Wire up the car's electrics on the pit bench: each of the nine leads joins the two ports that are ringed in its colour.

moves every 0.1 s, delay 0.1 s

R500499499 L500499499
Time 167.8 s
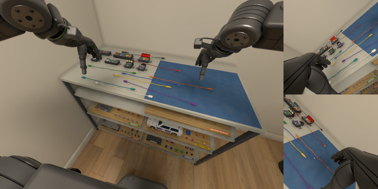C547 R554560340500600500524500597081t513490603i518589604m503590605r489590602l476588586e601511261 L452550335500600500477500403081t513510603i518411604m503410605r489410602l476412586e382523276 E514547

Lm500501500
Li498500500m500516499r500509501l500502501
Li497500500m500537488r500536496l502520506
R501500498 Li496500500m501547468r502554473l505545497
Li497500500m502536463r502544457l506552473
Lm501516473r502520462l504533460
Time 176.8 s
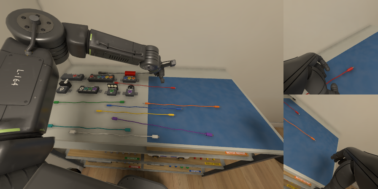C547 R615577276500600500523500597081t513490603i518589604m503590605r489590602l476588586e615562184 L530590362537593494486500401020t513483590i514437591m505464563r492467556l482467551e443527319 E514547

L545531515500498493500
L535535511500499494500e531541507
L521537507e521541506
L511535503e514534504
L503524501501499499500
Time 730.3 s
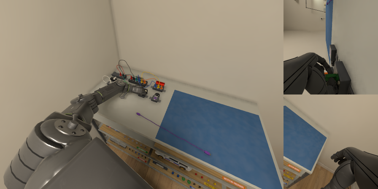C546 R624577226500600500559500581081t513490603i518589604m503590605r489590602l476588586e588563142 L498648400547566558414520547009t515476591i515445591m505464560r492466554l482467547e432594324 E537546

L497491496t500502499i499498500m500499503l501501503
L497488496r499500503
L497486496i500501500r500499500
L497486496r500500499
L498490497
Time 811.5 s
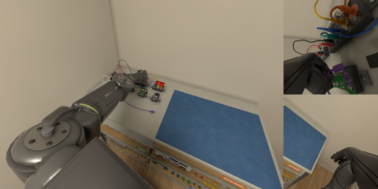C546 R624577225500600500559500581081t513490603i518589604m503590605r489590602l476588586e588563141 L469643417440579487520500402000t510459587i518467586m505463552r491463547l482465543e472577336 E537546

hold
Lt506496498
Lt506494497i501504497
Lt506492496i501505496
Lt507490494i502506494
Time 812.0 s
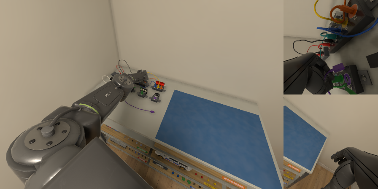C546 R624577225500600500559500581081t513490603i518589604m503590605r489590602l476588586e588563141 L469643417439579488520500402000t510460588i518466587m505463552r491463547l482465543e472577336 E537546

Lt507489493i502507494
Lt506493496i501503497
Lt506497498i500501500
hold
Lt506495497i501502499
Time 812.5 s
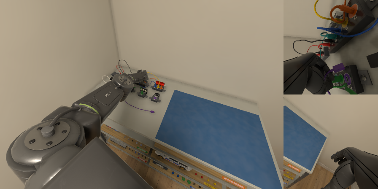C546 R624577225500600500559500581081t513490603i518589604m503590605r489590602l476588586e588563141 L469643417439579488520500402000t510460588i518467587m505463552r491463547l482465543e472577336 E537546

Lt506493496i501503497
Lt506491495i501504496
Lt507490494i501505496
Li501506496
L500492499t506495497i500502499m500499499l500499499
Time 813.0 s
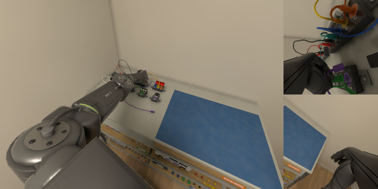C546 R624577225500600500559500581081t513490603i518589604m503590605r489590602l476588586e588563141 L469643417439579488520500402000t510458588i518468586m505463552r491463547l482465543e472577336 E537546

L501482499t505497498i500500501
L501473497500503499500
L500471491500507497500t506496498i501500500m500500501l500500501
L497474482499512495500t506495497i501501498l500501501
L494481474499516493500t506493496i500503497
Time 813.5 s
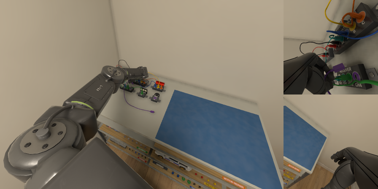C546 R624577225500600500559500581081t513490603i518589604m503590605r489590602l476588586e588563141 L470634415440580492513500401000t510459589i518467587m505462552r491463546l481464542e457566340 E537546

L494489470499520491500t507492495i501504497
L495498469498521490500t507490494i501505496
L496503470498522490500t507489493i502506496
L497506471498522491500t507488492i502506495e453491486
L497509472499521491500e460494486
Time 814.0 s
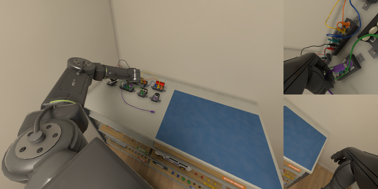C546 R624577225500600500559500581081t513490603i518589604m503590605r489590602l476588586e588563142 L468633402452587509480499402000t510458588i518469585m505462553r491463546l481465543e432559337 E537546

L496513474499520491500
L495519479499515493500
L494525486499509496500
L495526493
L496522497
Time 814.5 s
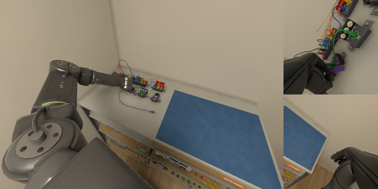C546 R624578226500600500559500581081t513490603i518589604m503590605r489590602l476588586e588563142 L467642396460590515464500407000t510457588i518469585m505462553r491463546l481465543e423560333 E537546

L497515498
hold
L499502499
hold
hold
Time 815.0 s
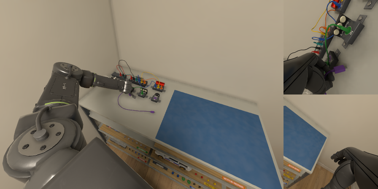C546 R624578226500600500559500581081t513490603i518589604m503590605r489590602l476588586e588563142 L466645396461591515464500407000t510457588i518469585m505462553r491463546l481465543e423562333 E537546

hold
hold
hold
hold
hold
hold
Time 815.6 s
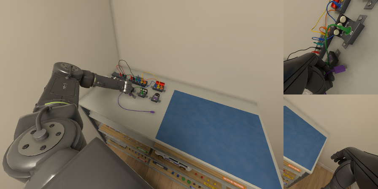C546 R624578226500600500559500581081t513490603i518589604m503590605r489590602l476588586e588563142 L466645396461591515464500407000t510457588i518469585m505462553r491463546l481465543e423562333 E537546

hold
hold
hold
hold
hold
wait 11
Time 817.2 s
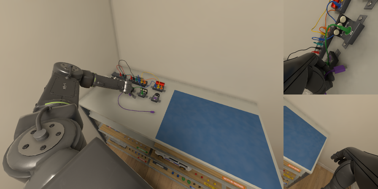C546 R624578226500600500559500581081t513490603i518589604m503590605r489590602l476588586e588563142 L466645396461591515464500407000t510457588i518469585m505462553r491463546l481465543e423562333 E537546

hold
hold
hold
hold
hold
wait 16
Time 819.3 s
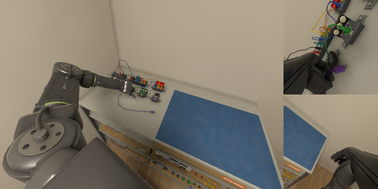C546 R624578226500600500559500581081t513490603i518589604m503590605r489590602l476588586e588563142 L466645396461591515464500407000t510457588i518469585m505462553r491463546l481465543e423562333 E537546

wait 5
L494504496
L489509494
L486514492
L486516493
L490516495t507491493i501504497
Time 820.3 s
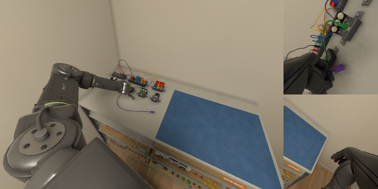C546 R624578226500600500559500581081t513490603i518589604m503590605r489590602l476588586e588563142 L463649394461591515464500407000t510457588i518469585m505462553r491463546l481465543e422563332 E537546

L494515497t507493495i501503498
L498510498t507491493i501504497
Lt507489492i501505495
L500501499t507489491i501506495
hold
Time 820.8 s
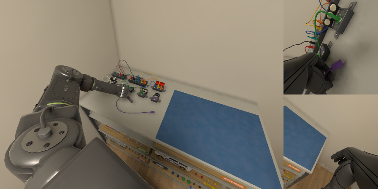C546 R624578226500600500559500581081t513490603i518589604m503590605r489590602l476588586e588563142 L461654393461591515464500407000t510457588i518469585m505462553r491463546l481465543e422565332 E537546

hold
hold
hold
hold
hold
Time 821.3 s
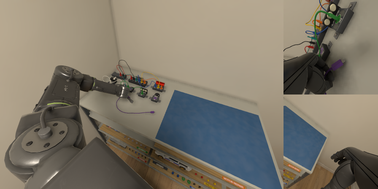C546 R624578226500600500559500581081t513490603i518589604m503590605r489590602l476588586e588563142 L462654393461591515464500407000t510457588i518469585m505462553r491463546l481465543e422565332 E537546

hold
hold
hold
hold
hold
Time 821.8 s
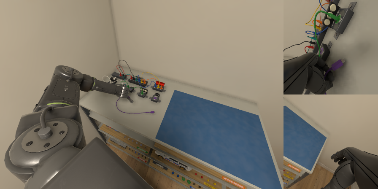C546 R624578226500600500559500581081t513490603i518589604m503590605r489590602l476588586e588563142 L462654393461591515464500407000t510457588i518469585m505462553r491463546l481465543e422565332 E537546

hold
hold
hold
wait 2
Lt507490492i501505496
Lt506496496i500498500m500500501r500501501l501500501
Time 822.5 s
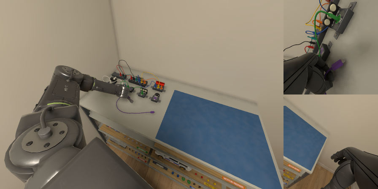C546 R624578226500600500559500581081t513490603i518589604m503590605r489590602l476588586e588563142 L462654393461591515464500407000t510457588i518469585m505462553r491463546l481465543e422565332 E537546

Lt504511502i498483506m500501505r500502505l501502504
Lt503524503i496471506m500501506r500503506
Lt502524503i496471506m500501507r500501505l501502506
Lt504523504m500501506
Lt502510500r500500502
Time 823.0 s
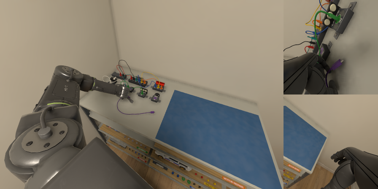C546 R624578226500600500559500581081t513490603i518589604m503590605r489590602l476588586e588563142 L462654393461591515464500407019t512483591i514439591m505464561r491466553l482468549e422565332 E537546

Lt502503499m500500502r500500502
hold
hold
Lr500500501
hold
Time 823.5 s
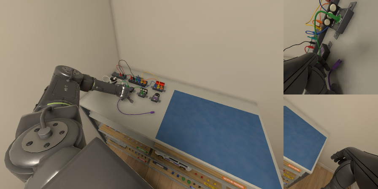C546 R624578226500600500559500581081t513490603i518589604m503590605r489590602l476588586e588563142 L462654393461591515464500407021t514484590i514437591m505463563r492466555l482468550e422565332 E537546

L499498499
L500490499500500499500
L500481499499500498500
L501480497497501493500
L501485495495501487500
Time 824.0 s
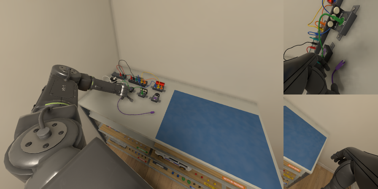C546 R624578226500600500559500581081t513490603i518589604m503590605r489590602l476588586e588563142 L462649393463592514464500407021t514484590i514437591m505463563r492466555l482468550e420563331 E537546

L502491493493501482500
L502495493492501480500
L503496493491502480500
L503496492491502480500
L503496492491502480500
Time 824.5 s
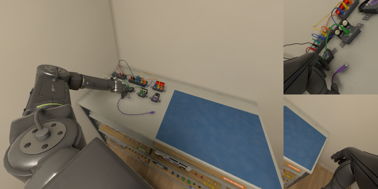C546 R624578226500600500559500581081t513490603i518589604m503590605r489590602l476588586e588563142 L464647390489599504461499408021t514484590i514437591m505463563r492466555l482468550e413560327 E537546

L503496492492501479500
L503497492492501479500
L503497492492501480500
L503497493492501480500
L503497494492501481500
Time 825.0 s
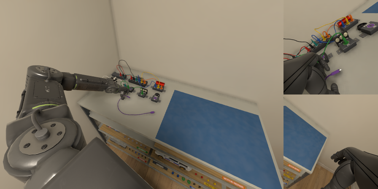C546 R624578226500600500559500581081t513490603i518589604m503590605r489590602l476588586e588563142 L467646386519598491459499409021t514484590i514437591m505463563r492466555l482468550e409559324 E537546

L503497496494501485500
hold
L501498498499500496500
hold
L500499499
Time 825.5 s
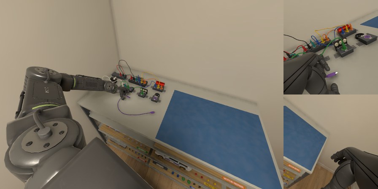C546 R624578226500600500559500581081t513490603i518589604m503590605r489590602l476588586e588563142 L468645385531594486459500409021t514484590i514437591m505463563r492466555l482468550e408560323 E537546

hold
hold
hold
hold
hold
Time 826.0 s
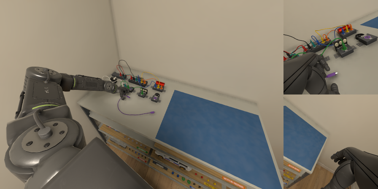C546 R624578226500600500559500581081t513490603i518589604m503590605r489590602l476588586e588563142 L468645385531594486459500409021t514484590i514437591m505463563r492466555l482468550e408560323 E537546

hold
hold
hold
hold
hold
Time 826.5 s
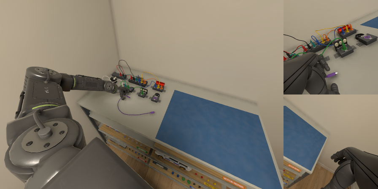C546 R624578226500600500559500581081t513490603i518589604m503590605r489590602l476588586e588563142 L468645385531594486459500409021t514484590i514437591m505463563r492466555l482468550e408560323 E537546

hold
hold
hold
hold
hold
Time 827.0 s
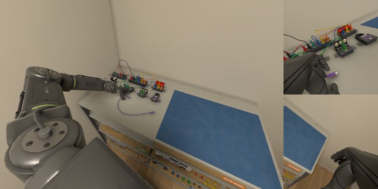C546 R624578226500600500559500581081t513490603i518589604m503590605r489590602l476588586e588563142 L468645385531594486459500409021t514484590i514437591m505463563r492466555l482468550e408560323 E537546

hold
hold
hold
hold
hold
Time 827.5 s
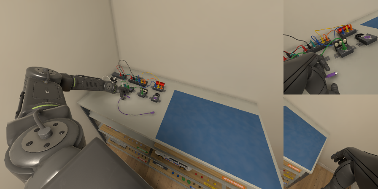C546 R624578226500600500559500581081t513490603i518589604m503590605r489590602l476588586e588563142 L468645385531594486459500409021t514484590i514437591m505463563r492466555l482468550e408560323 E537546

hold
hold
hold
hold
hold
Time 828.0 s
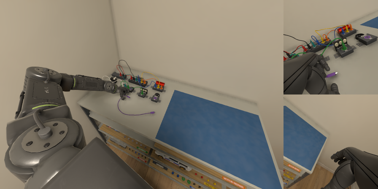C546 R624578226500600500559500581081t513490603i518589604m503590605r489590602l476588586e588563142 L468645385531594486459500409021t514484590i514437591m505463563r492466555l482468550e408560323 E537546

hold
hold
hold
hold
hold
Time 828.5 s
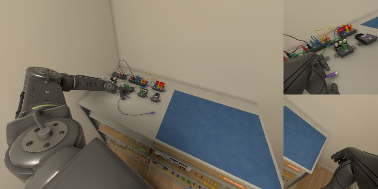C546 R624578226500600500559500581081t513490603i518589604m503590605r489590602l476588586e588563142 L468645385531594486459500409021t514484590i514437591m505463563r492466555l482468550e408560323 E537546

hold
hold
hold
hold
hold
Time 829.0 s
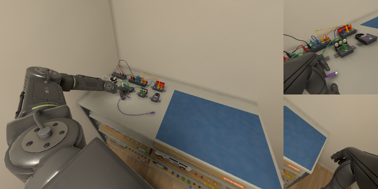C546 R624578226500600500559500581081t513490603i518589604m503590605r489590602l476588586e588563142 L468645385531594486459500409021t514484590i514437591m505463563r492466555l482468550e408560323 E537546

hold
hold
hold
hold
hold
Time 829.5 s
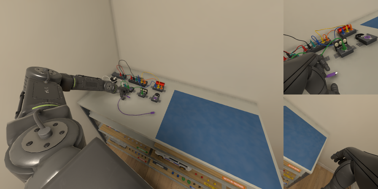C546 R624578226500600500559500581081t513490603i518589604m503590605r489590602l476588586e588563142 L468645385531594486459500409021t514484590i514437591m505463563r492466555l482468550e408560323 E537546

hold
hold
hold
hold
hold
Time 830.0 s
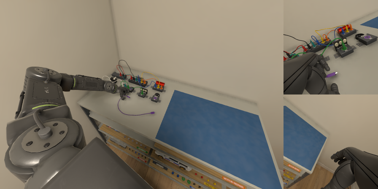C546 R624578226500600500559500581081t513490603i518589604m503590605r489590602l476588586e588563142 L468645385531594486459500409021t514484590i514437591m505463563r492466555l482468550e408560323 E537546

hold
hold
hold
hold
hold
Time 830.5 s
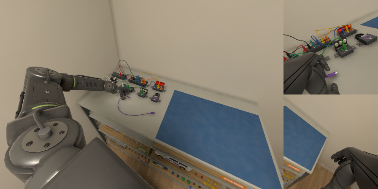C546 R624578226500600500559500581081t513490603i518589604m503590605r489590602l476588586e588563142 L468645385531594486459500409021t514484590i514437591m505463563r492466555l482468550e408560323 E537546

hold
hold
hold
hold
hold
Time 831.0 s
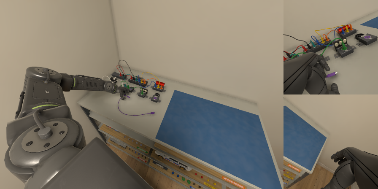C546 R624578226500600500559500581081t513490603i518589604m503590605r489590602l476588586e588563142 L468645385531594486459500409021t514484590i514437591m505463563r492466555l482468550e408560323 E537546

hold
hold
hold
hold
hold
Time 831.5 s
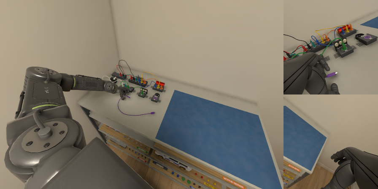C546 R624578226500600500559500581081t513490603i518589604m503590605r489590602l476588586e588563142 L468645385531594486459500409021t514484590i514437591m505463563r492466555l482468550e408560323 E537546

L501503504500503500500t500495500i500505500
L502506509500505501500
L504509513500507500500i500505500
L505509515500508500500
L504510515500508500500t500499500
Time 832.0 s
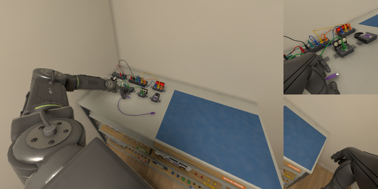C546 R624578226500600500559500581081t513490603i518589604m503590605r489590602l476588586e588563142 L469648389530594483452499412013t514479590i514443591m505463563r492466555l482468550e412564326 E537546

L504510512501507500500t500501500
L502513507501505500500t500499499i501505498m500500499r500500499
L500514501t500500501i500501500m500500499r500501500
L496511494t501496499i501503499
L492505489t501499501i500498501m500500501r500500501
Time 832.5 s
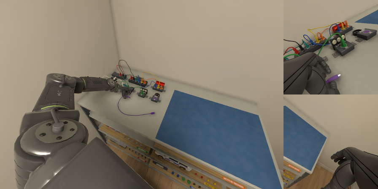C546 R624578226500600500559500581081t513490603i518589604m503590605r489590602l476588586e588563141 L469653392529594482446500416010t514477590i515446591m505463562r492467555l482468550e416570327 E537546

L492498489
L494493492t500501501i499498501
L498491500
L501491506
L502494507
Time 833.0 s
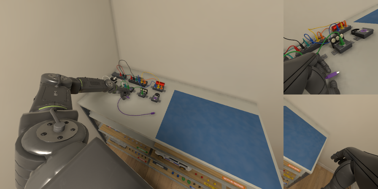C546 R624578226500600500559500581081t513490603i518589604m503590605r489590602l476588586e588563142 L468651391529594482446500416011t515477591i514444592m505463563r492466556l482468550e414568326 E537546

hold
hold
hold
hold
hold
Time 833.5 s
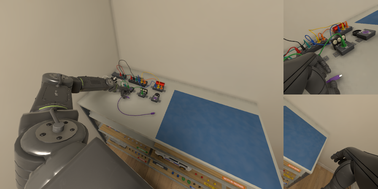C546 R624578226500600500559500581081t513490603i518589604m503590605r489590602l476588586e588563142 L468651392529594482446500416011t515477591i514444592m505463563r492466556l482468550e414568326 E537546

hold
hold
L501500503500501500500t500495500i501505500
L504500507500503500500
L506500510500504500500i501505500
L507500511500504500500i500505500
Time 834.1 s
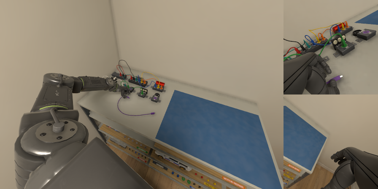C546 R624578226500600500559500581081t513490603i518589604m503590605r489590602l476588586e588563142 L469651394528594481444500417005t515473591i515448592m505463563r492466556l482468550e417570328 E537546

Lt500499500
L502500503t500499500
Lt500498500
Lt500499499i500503499m500500499
Lt501494496i502507496m500500498r500500498l500499499
